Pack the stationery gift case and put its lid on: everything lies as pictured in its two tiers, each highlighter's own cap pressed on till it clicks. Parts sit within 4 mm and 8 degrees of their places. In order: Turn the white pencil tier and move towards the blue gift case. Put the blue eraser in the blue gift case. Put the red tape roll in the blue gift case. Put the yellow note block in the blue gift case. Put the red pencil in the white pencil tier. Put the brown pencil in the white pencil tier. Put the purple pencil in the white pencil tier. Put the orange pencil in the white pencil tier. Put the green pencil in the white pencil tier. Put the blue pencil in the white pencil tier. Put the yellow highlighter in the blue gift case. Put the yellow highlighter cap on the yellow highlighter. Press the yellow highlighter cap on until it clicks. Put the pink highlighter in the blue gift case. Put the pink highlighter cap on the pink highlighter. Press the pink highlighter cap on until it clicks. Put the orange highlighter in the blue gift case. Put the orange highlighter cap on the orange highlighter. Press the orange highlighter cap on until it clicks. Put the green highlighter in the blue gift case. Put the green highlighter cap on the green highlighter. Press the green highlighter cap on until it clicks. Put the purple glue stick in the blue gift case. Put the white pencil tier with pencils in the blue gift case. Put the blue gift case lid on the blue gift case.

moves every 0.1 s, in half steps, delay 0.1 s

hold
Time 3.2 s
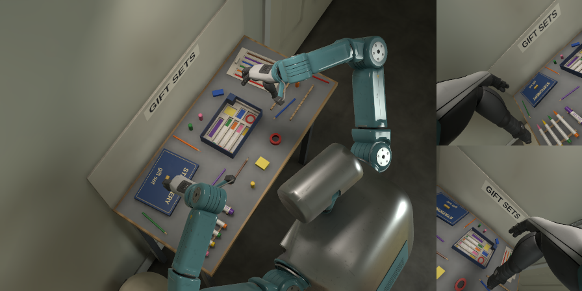C565 R498867459500600500419500558096t515488623i524605624m506606625e575851478 L445869376500600500581500442096t515512623i521394624m504394625e446850297

hold
Ri501500500
Ri502500500m501500500
Rm502500500
Rm502500500
hold
Ri501500500
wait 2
B501496498
B504486494
B508472489
B512459484
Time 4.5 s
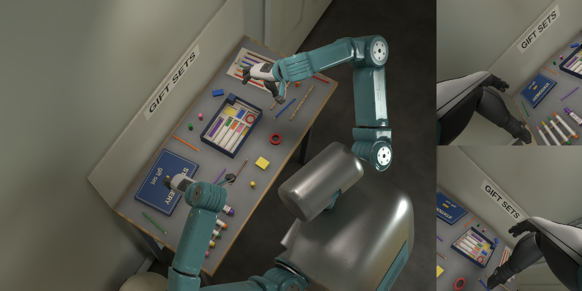C565 R499867461500600500419500559096t515488623i524605624m506606625e577851480 L446869379500600500581500441096t515512623i521394624m504394625e447850300

B515450480
B516445477
B516444477
B515446478
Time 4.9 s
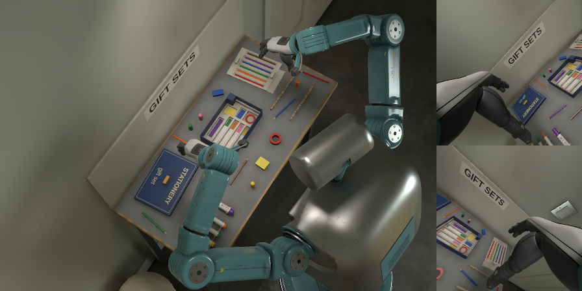C565 R516867489500600500423500564096t515488623i524605624m506606625e597851505 L457870411500600500577500436096t515512623i521394624m504394625e453850336

B514452481
B511462484
B507474489
B503488495
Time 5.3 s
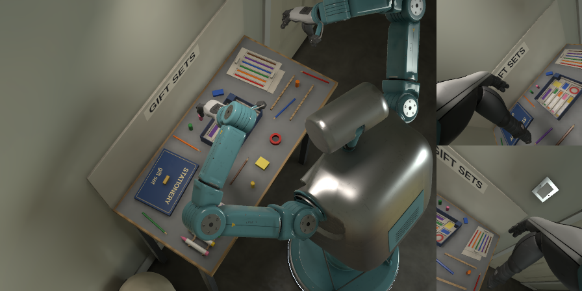C565 R532867512500600500427500568096t515488623i524605624m506606625e611851521 L468869437500600500573500432096t515512623i521394624m504394625e459850359

hold
hold
hold
hold
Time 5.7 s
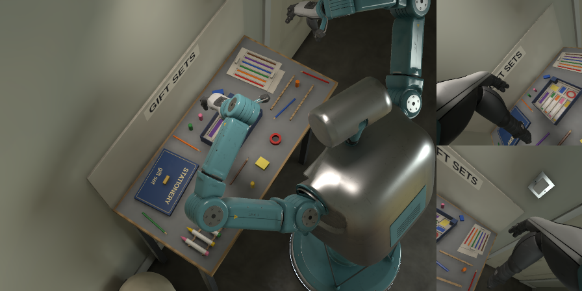C565 R532867512500600500427500568096t515488623i524605624m506606625e612851521 L469869438500600500573500431096t515512623i521394624m504394625e460850359

hold
hold
hold
hold
R498510501t500503501i500493501m500496500
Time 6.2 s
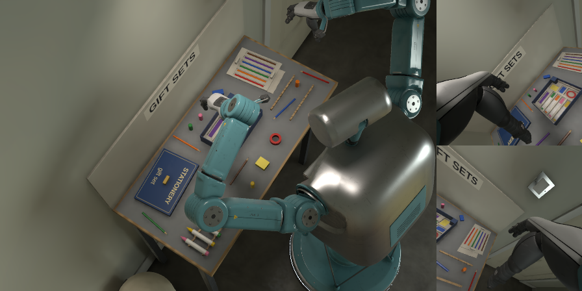C565 R533867513500600500427500569096t515488623i524605624m506606625e612851521 L469869438500600500573500431096t515512623i521394624m504394625e460850359

R494522502501498502500t500509501i500487501m500491500
R489534502502496503500t500511501i500486501m500488500
R486544504502494503500t500512500i500488500m500488500
R482556505502494503500t500511500i500489500m500488500
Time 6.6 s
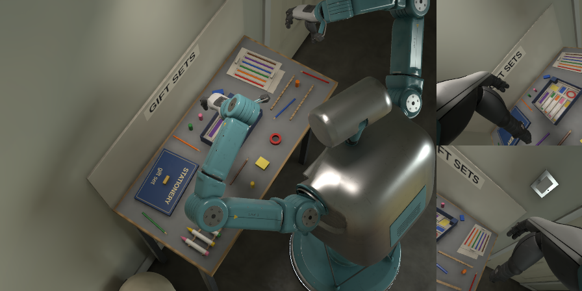C565 R531874513499600501425498567078t515499624i524590626m506595625e612854523 L469869438500600500573500431096t515512623i521394624m504394625e460850359

R480566506502494503500t500512500i500489500m500488500
R477576508505492504500t500514500i500489500m500488500
R474584508506490506500t500512500i500488500m500488500e506536516
R474590508504490507500t500511500i500488500m500488500e504538514
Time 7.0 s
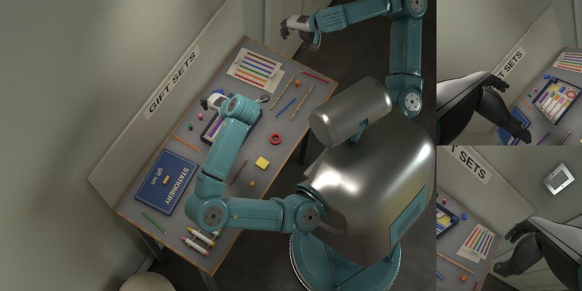C565 R526890515496600504422494562049t515514624i524576626m506580625e612861527 L469869439500600500573500431096t515512623i521394624m504394625e460850359

R474590508504490507500t500510500i500487500m500488500e502538513
R472590509504490507500t500509500i500494500m500488500
R474588508504490507500t500510500i500495500m500495500
R474590508503490508500t500503500m500495500
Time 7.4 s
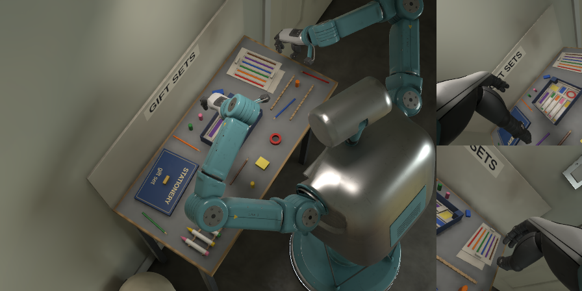C565 R521906516491599507418489557028t515524625i524566626m506567626e612868529 L469869438500600500573500431096t515512623i521394624m504394625e460849359

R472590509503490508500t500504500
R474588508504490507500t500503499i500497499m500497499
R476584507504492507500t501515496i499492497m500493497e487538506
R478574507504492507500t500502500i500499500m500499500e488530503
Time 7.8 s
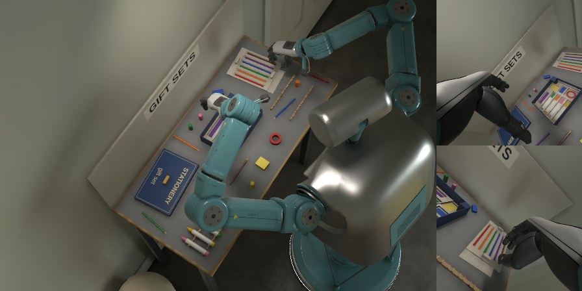C565 R515925518486599509415484550019t515529624i524563625m506564625e610878531 L469869439500600500573500431096t515512623i521394624m504394625e460850359

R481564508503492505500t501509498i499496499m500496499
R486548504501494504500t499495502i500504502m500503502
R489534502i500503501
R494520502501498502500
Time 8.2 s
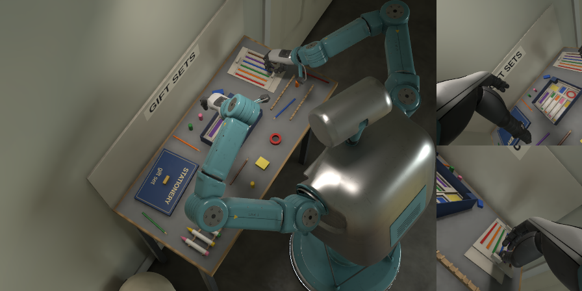C565 R511938519482598509414480546014t515533624i523562625m506562625e608885532 L469869439500600500573500431096t515512623i521394624m504394625e460849359

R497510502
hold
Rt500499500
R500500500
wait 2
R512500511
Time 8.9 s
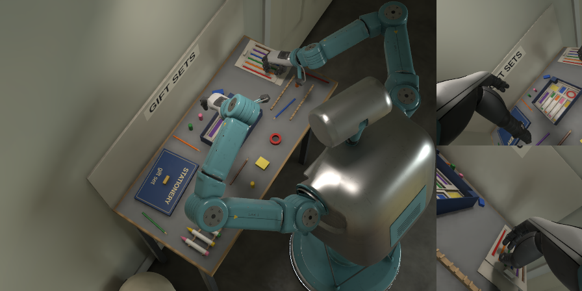C565 R510939520482598510413479545018t515531624i524563626m506563626e608886532 L469869438500600500573500431096t515512623i521394624m504394625e460849359

R523500523500502500500
R533500531
R534500533500504500500
R527500526
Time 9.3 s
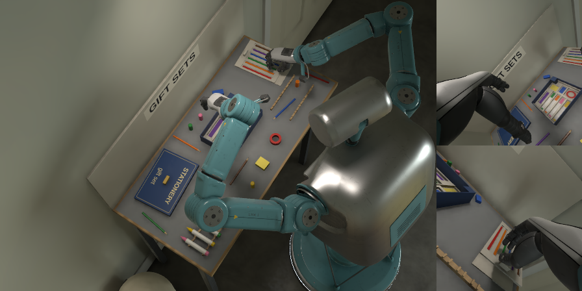C565 R514939524482598510414479546018t515530624i524563626m506563626e613886532 L469869439500600500573500431096t515512623i521394624m504394625e460850359

R514500514
R506500506
hold
hold
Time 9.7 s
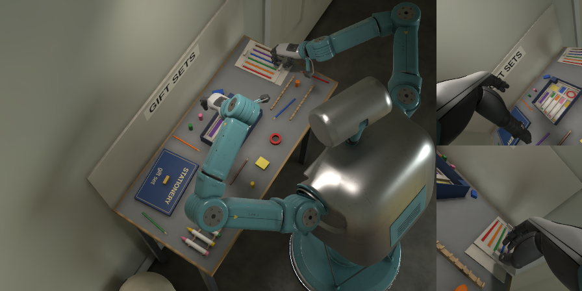C565 R518939527482598510414479547018t515530624i524563626m506563626e618887531 L469869438500600500573500431096t515512623i521394624m504394625e460850359

R498510501
R499522503
R501526502
R500522500
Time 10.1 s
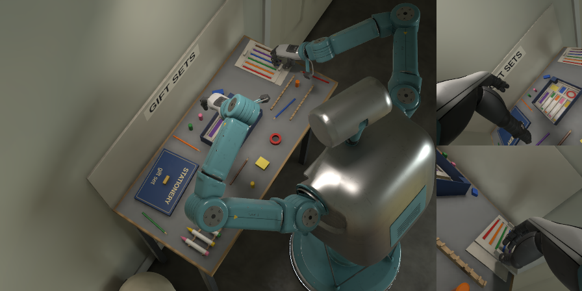C565 R518943528482598510414479547018t515530624i524563626m506563626e618888531 L469869439500600500573500431096t515512623i521394624m504394625e460850359

R500516500
R500510500501500502500
hold
hold
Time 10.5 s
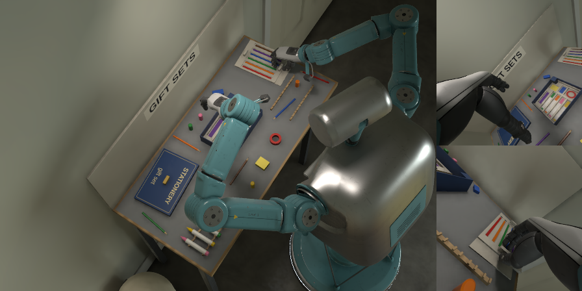C565 R518945528481598510414479547018t515530624i524563626m506563626e618890531 L469869439500600500573500431096t515512623i521394624m504394625e460849359

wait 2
Rt500503500i500496500m500497500
Rt500505500i500494500m500494500
Ri500494500
Rt500505500i500493500m500494500
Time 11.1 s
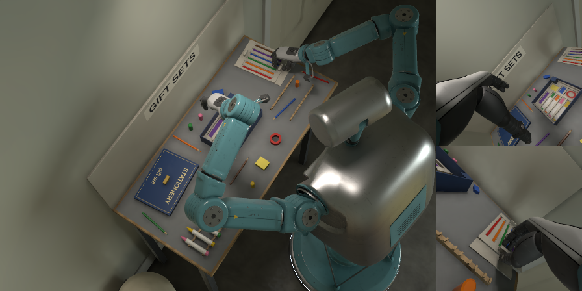C565 R518945528481598510414479547011t515533624i524559626m506560626e618890531 L469869438500600500573500431096t515512623i521394624m504394625e460849359

Rt500505500i500493500m500494500
Rt500503500i500493499m500494499
Rt501505498i499496498m500497498
Rt502515494i498493496m500494496
